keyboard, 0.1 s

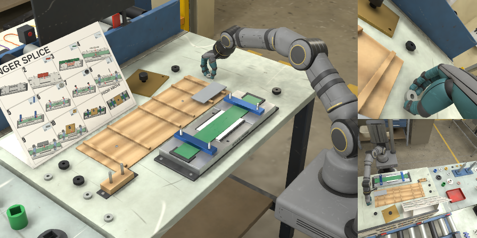R 87 946 1603, 0 100 1, -57 -1 82, 19, tips 13 22 104, 20 53 105, 6 54 105. Base. Camera 953, -1 58 81, 100 2 0

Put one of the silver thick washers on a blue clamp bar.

> r6 x16 thumb 0 3 -1 middle 0 -1 0
